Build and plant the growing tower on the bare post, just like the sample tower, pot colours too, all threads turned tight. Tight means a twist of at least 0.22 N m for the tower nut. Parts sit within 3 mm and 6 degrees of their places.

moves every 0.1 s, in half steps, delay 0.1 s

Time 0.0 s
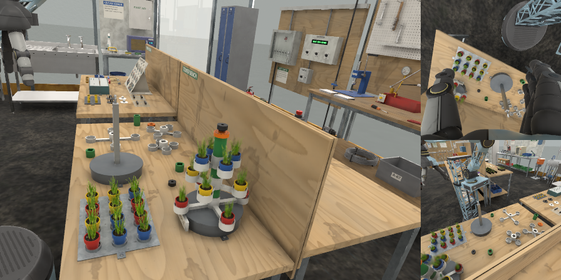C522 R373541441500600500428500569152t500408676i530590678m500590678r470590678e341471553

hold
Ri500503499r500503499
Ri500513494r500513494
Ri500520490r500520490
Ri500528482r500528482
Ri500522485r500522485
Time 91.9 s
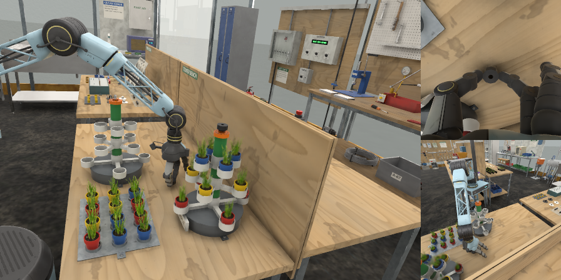C522 R475653509500600500522500598031t500471675i530607671m500526677r470607670e380518499

R458398528500490500500i500494503r500491504
R450392533500480500500
R443390534500472500500i500496502r500495502
R442394535501466502500i500496502
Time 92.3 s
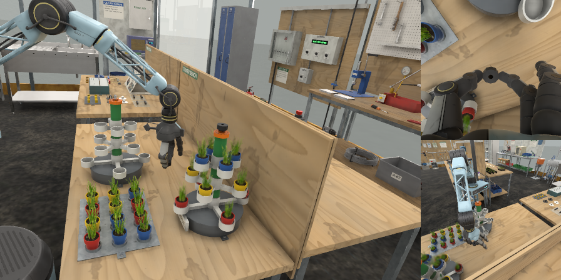C522 R466629515501600500512500599031t500471675i530599674m500526677r470596675e366496500

R442396535499460503500
R443398534499454503500
R442398535501450502500
R440400531501450502500
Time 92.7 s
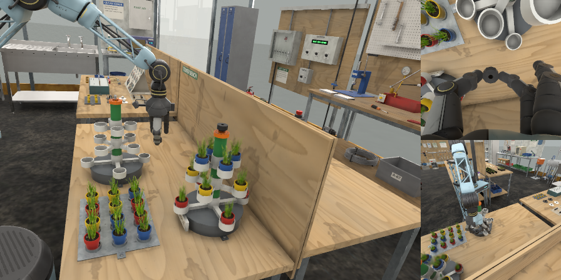C522 R453607523501600500481500598031t500471675i530596676m500526677r470594676e352481499

R439402530499448503500
R439404530499446503500
R439404525501444502500
R434404521501444502500
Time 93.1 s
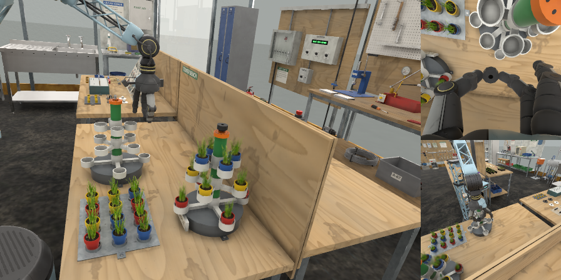C522 R440587529501600500445500584031t500471675i530596676m500526677r470594676e337469497

R430406514498446501500
R426410505498448501500
R421422492501454502500
R420440481501462502500
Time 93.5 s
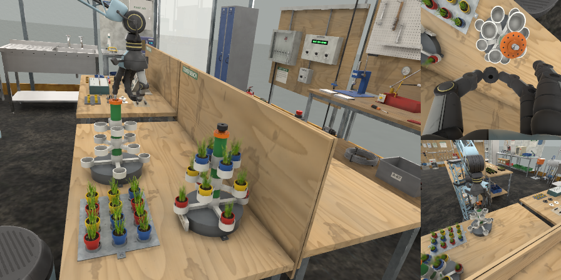C522 R428570531501600500420501560031t500471675i530596676m500526677r470594676e324462496

R431470475499476503500
R448494478499490503500
R471514484
R486520491
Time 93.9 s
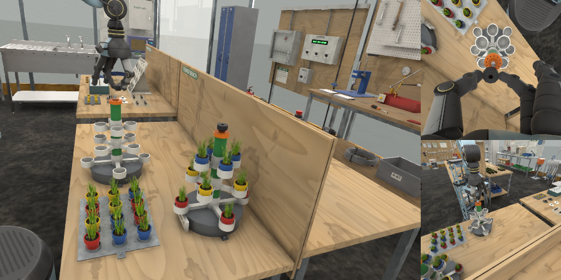C522 R412563527501600500410501544031t500471675i530596676m500526677r470594676e307455495

R496516497
hold
hold
hold
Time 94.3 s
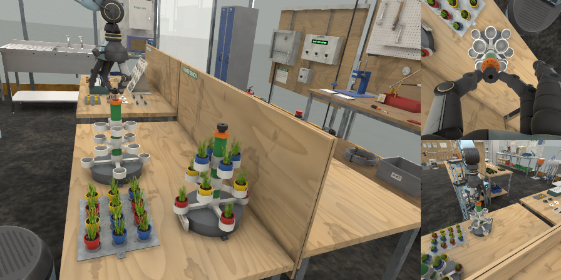C522 R411565526500600500410500544031t500471675i530596676m500526677r470594676e307455495

R500500500
R500504500
R501506502
R501508502
R500510500
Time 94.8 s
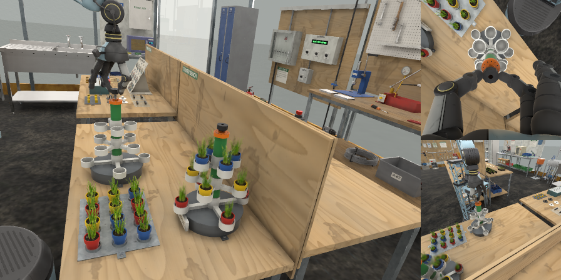C522 R411566526500600500410500544031t500471675i530596676m500526677r470594676e308455495

R500512500
R500512500
R500510500
R499510498
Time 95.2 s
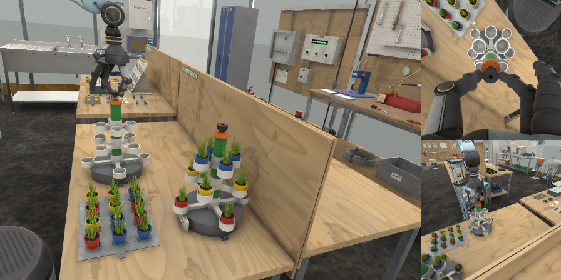C522 R411569526500600500410500544031t500471675i530596676m500526677r470594676e309456495

R500508500
R500506500
hold
R500500500
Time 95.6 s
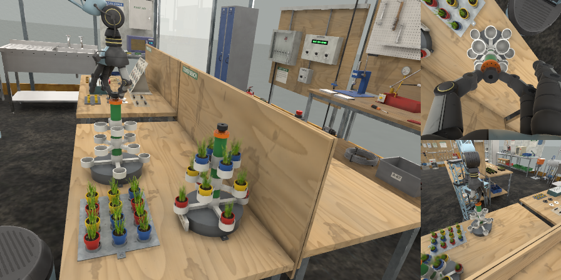C522 R411570526500600500410500544031t500471675i530596676m500526677r470594676e309456495

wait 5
R500500500500536500500
R500502500500572500500t500511497i500500499m500484495r500502499
R501502502500586500500t500513496m500480493r500501500
R500502500500588500500t500514496m500479493
